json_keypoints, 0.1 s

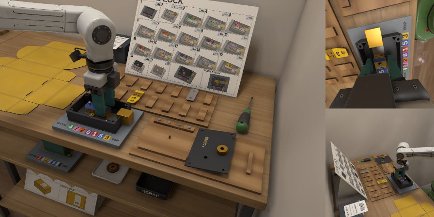R 661 92 905, 0 1 -100, -100 -6 0, 42. Base. Camera 155 -299 1368, 74 31 -60, 41 -91 4
{"arm": {"points": [661.0, 90.8, 1025.3, 691.7, 93.6, 905.3, 630.0, 89.6, 905.3]}, "base": [0.0, 0.0, 0.000]}

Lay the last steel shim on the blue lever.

{"arm": {"points": [661.5, 90.3, 1030.7, 692.2, 93.2, 910.7, 630.5, 89.0, 910.8]}}
